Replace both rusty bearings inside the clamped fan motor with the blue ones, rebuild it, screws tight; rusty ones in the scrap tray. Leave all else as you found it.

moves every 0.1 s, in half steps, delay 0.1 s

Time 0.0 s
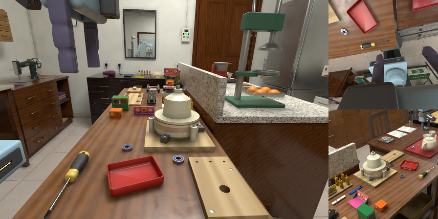C518 R474506318501600500506500400072e400422311

hold
B500501504
B500503515
B500507529
B500510543
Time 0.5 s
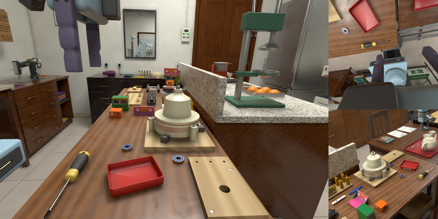C518 R474506322501600500509500400072e400422312

B501513555
B501515565
B502517571
B503518573
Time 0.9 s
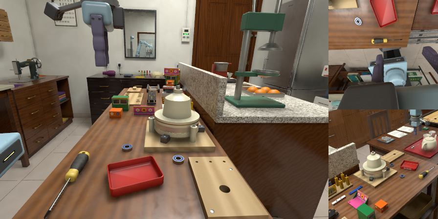C518 R469506348501600500526500403072e398422324

B504518573
B505516570
B505513562
B505511554
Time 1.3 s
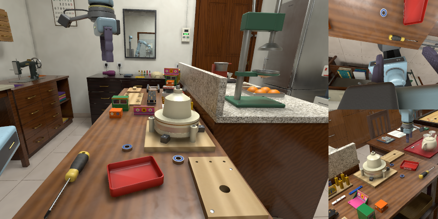C518 R459506379501600500546500411072e394422341

B504509541
B502505528
B501501512
hold
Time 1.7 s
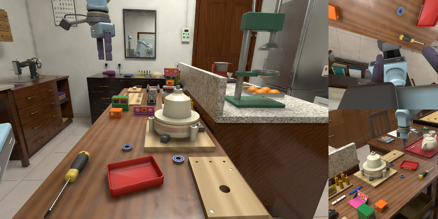C518 R451506394501600500556500417072e391422350

hold
hold
hold
hold
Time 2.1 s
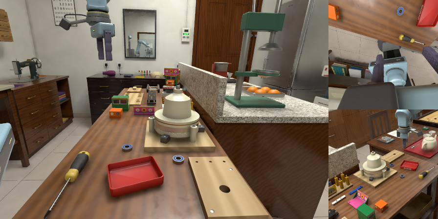C518 R452506394501600500556500417072e391422350

R500492500e500492500
R500478500e500478500
R500462500e499464498
R500452500e499458498
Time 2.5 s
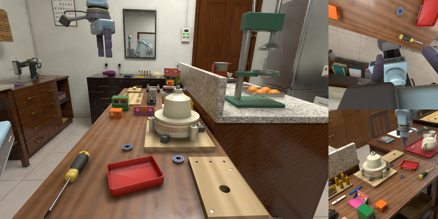C518 R452502394501600500556500417072e391418350

R500450500e497458500
R500458500e500460500
R500468500e504460502
Re504474502
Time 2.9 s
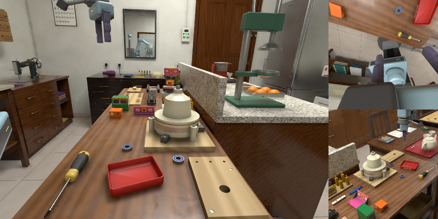C518 R452492394501600500556500417072e391409350

hold
hold
R500498500
hold
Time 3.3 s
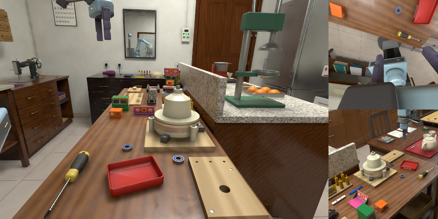C518 R452492394501600500556500417072e391408350

R499502498500500500497
R494520489498494504500
R490542478494488508494
R484566464489478514500
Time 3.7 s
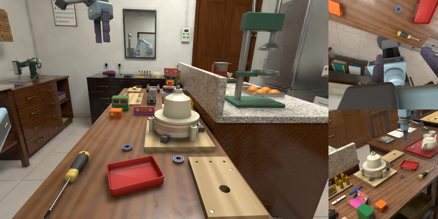C518 R451495392499600499558500419067e391408350

R478582454484470518495
R477588449479464522500
R477590446473458524495
R477590444468454524500
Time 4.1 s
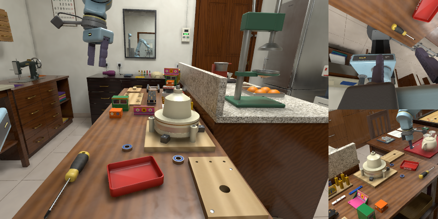C518 R446513382486598484576500435058e399411354

R477588444465452521496
R479588445464452519500
R481590445461452516500
R484586446462454510500
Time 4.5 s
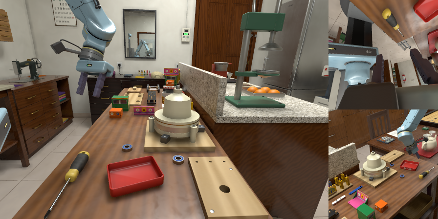C518 R441535368484585449595500470051e415423369

R484586446464456506500
R484584449467460504500
R488580453473466501500
R490570462479474499500
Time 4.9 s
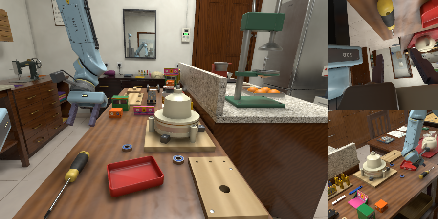C518 R438552358497571429600500496051e420434383

R491558474486484499500
R496542485493492498500
R499528496
R500516500
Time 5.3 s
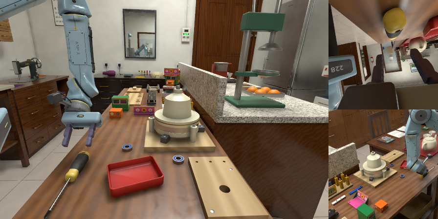C518 R437563353506564423600500507051e423449396

hold
hold
hold
R507514499500502500500
R513532497500504500500
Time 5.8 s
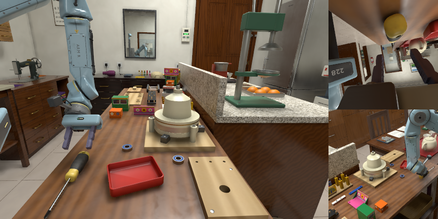C518 R437565354506564423600500507051e425452398

R510546497
R504552499500502500500
R500542500
R501526502
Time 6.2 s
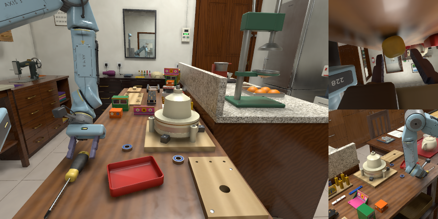C518 R439575353504564423600500505051e429462401

R500512500
hold
hold
hold
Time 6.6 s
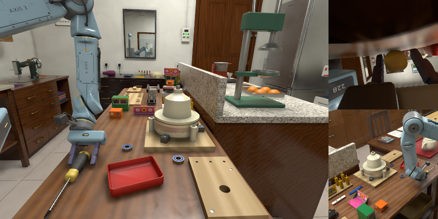C518 R439577353504564423600500505051e430464402

R500504500
R500508500
hold
hold
R504502502501500502496
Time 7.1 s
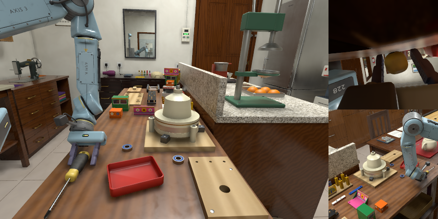C518 R439578353504564423600500505051e430464402

R507498502501500502489
R510498502
R507498502
hold
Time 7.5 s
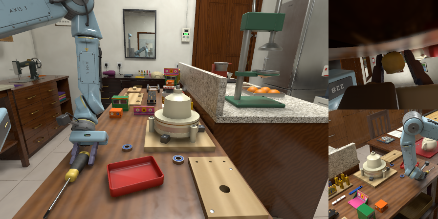C518 R440577354503564423600500505040e431464401

R502500499
R500500500500500500461
hold
R500500500
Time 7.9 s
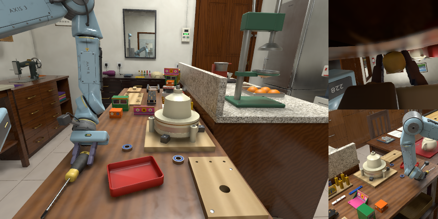C518 R441577354503564423600500505034e431464401

hold
hold
hold
R500486500
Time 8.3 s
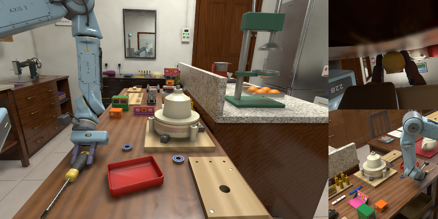C518 R441577354503564423600500505033e431464401

R503472500
R521462504507500499500
R545456507513500500500
R568448511521500501500
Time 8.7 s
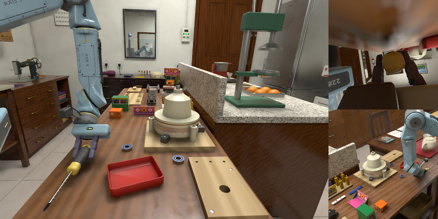C518 R445570354503568427600500505033e430454395

R585442519530500502500
R593438520538500502500
R592436518542500502500
R592434515548500502500
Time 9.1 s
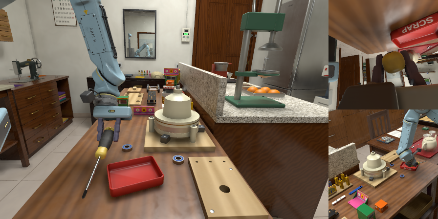C518 R462558358502583444600500505033e433442379

R591432514551500502500
R593434510554500503500e504466391
R594436508557500503500e504480409
R596440507559500503500e514494416
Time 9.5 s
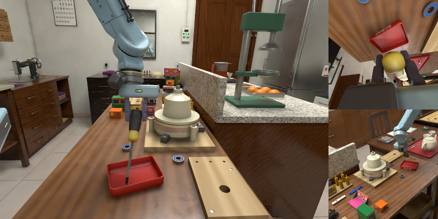C518 R482544360501598478600500505033e434431353

R596446504562500504500e525510420
R603454506565500504500e540532413
R608462513568500504500e556558401
R606474519565500504500
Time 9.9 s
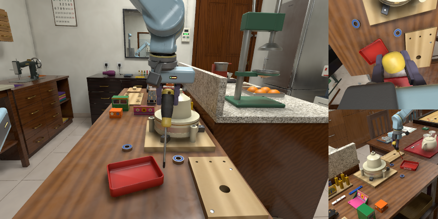C518 R506531362498595530600500506033e442436330

R597488527557502503500
R575500535542502502500
R548512533527500501500
R523526522514500501500
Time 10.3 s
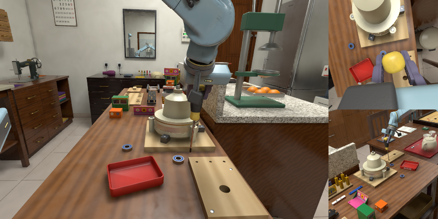C518 R523530367497581558600499506033e453452320

R506540511
R500534500493502501500
R499522496482500500500
R500512490459500497500
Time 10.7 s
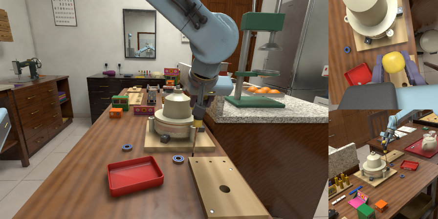C518 R524536368497584555600500506033e455456322

R501508479438500496500
R501504473424498495500
R504500471422498493500
R503496482448500496500
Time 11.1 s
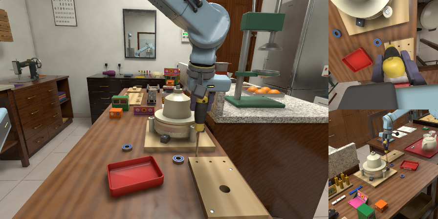C518 R524538364498599516600501506033e453451337

R502496493477500498500
R498500501
R497504513
R498512517497500500500
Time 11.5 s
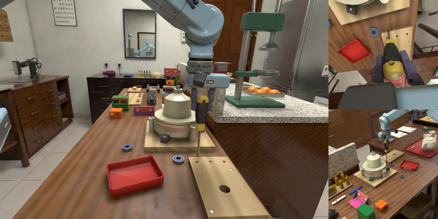C518 R524537363500600500600500506031e452451348

R500520510
R500516503
R500516500
hold
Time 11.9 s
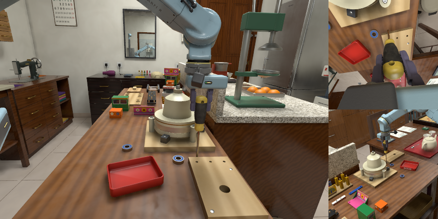C518 R524538365501600499600499506031e452452349

hold
R500496500
R500478503501508502500
R500460510501546502500
R504454520500586500500
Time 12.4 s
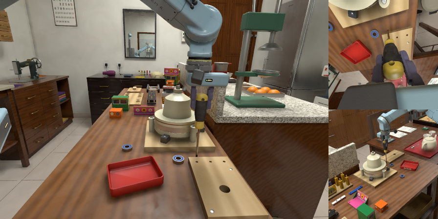C518 R524534365500600500600500491031e451450350

R507460528500604500500
R510466528499612498500
R512472524499612498500
R515474524500614500500
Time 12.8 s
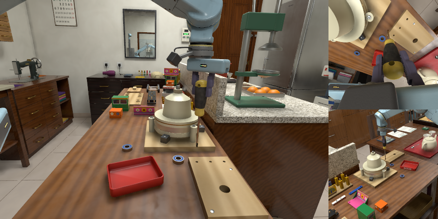C518 R526526371501600500562499422031e449450359

R516476520500614500500
R518476516498612501500
R517478515498614501500
R516480510500614500500
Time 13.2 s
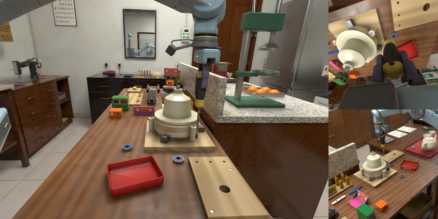C518 R529522375500600499493499400031e449454364

R515480506499612498500
R512480506500612500500
R509482505500614500500
R508482504500614500500
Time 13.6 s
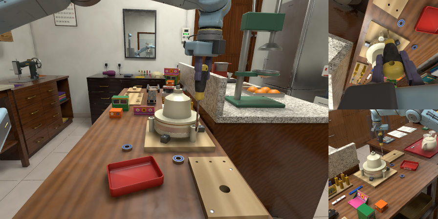C518 R532517376500600500421500439031e451459368

R505482503499612498500
R501482504497610500500e500516518
R496484508500608500500e498514523
R496488514500608500500
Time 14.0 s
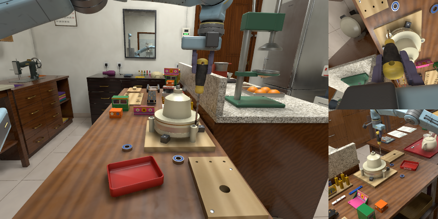C518 R532513378500600499404500528031e451464373

R493492516500608500500
R489500522499604498500
R489510524499594498500
R493520516500558500500
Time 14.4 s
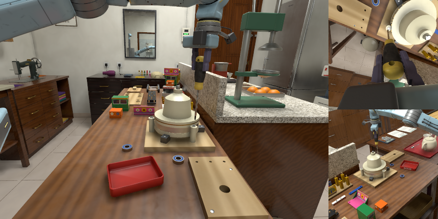C518 R531513381500600499443500582031e450465377

R498522504500520500500
R500514497
hold
hold
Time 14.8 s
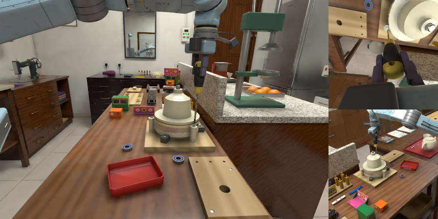C518 R530516382500600499458501591031e449467380

hold
R497512497
R495524494
R496518495
R499508498
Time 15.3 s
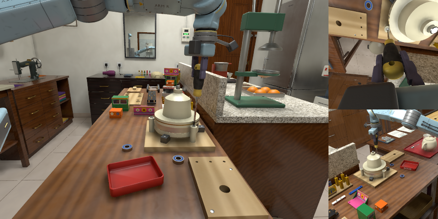C518 R530519382500600499457501590031e448467382

hold
hold
R505510503500454503500
R511510507500406503500
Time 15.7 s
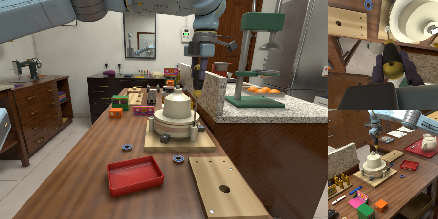C518 R530519382500600500457501590031e448467382

R510510510501388502500
R509510514501386502500
R505510516498386501500
R501510517500384503500
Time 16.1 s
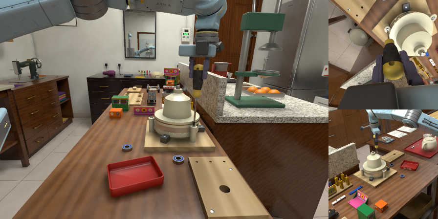C518 R532519384501600499403501526031e451466376

R498510517500386503500
R494510515500386503500
R490508513501386502500
R486508511501386502500e492482499
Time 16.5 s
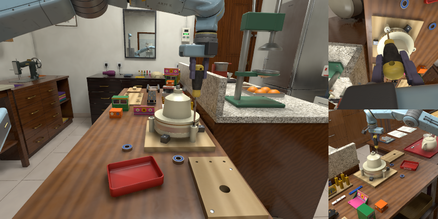C518 R531519388502600499416501445031e450463374

R485508510500384503500
R482508507498386504500
R481508502500384503500
R482508497500386503500
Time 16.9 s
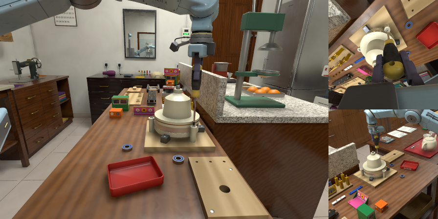C518 R528519390502600500487500401031e448457372

R482508494498386504500
R485508491498386504500
R484508487498386504500
R487508484498388504500
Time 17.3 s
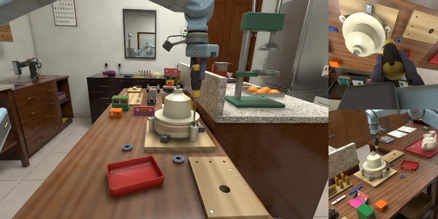C518 R525519389502600501565499424031e447452367

R490508482498390504500
R495508481498390504500
R498508481498392504500
R500508482498394504500
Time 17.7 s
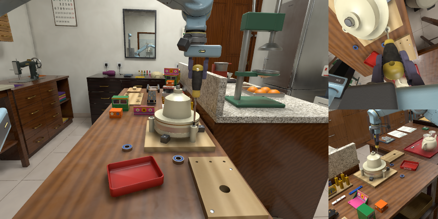C518 R524519386502600501600498497031e448449360

R502508483500396503500
R503502487500418503500
R502492493498460504500
R497486500498512504500
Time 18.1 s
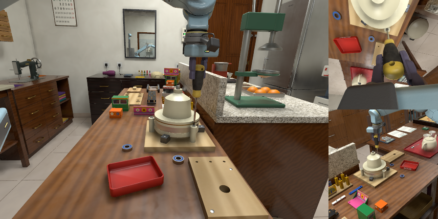C518 R525519383501600501583498555031e449450356

R494488505498564501500
R496496514499594498500
R498500517499604498500
R501500514500606500500e491504536
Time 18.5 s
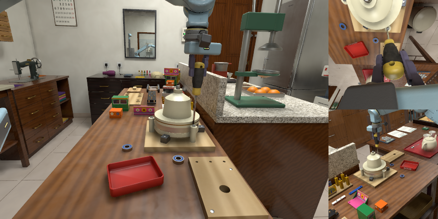C518 R524517385500600501598500521031e448449359

R503500513500606500500
R507500515497608500500
R510498512497610500500
R512500511500612500500
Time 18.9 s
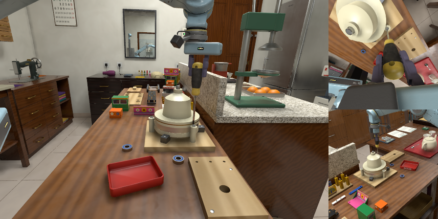C518 R524517388500600500584500445031e447451366

R513500507500614500500
R517500505500614500500
R517500502500614500500
R516500497500614500500
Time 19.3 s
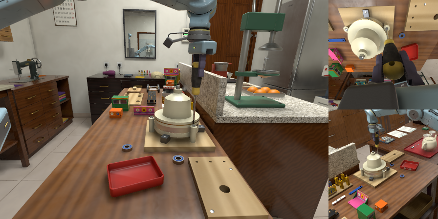C518 R528517390501600500505500400031e449458372

R515500496498614501500
R514500491498614501500
R513500487499612498500
R509500485499612498500
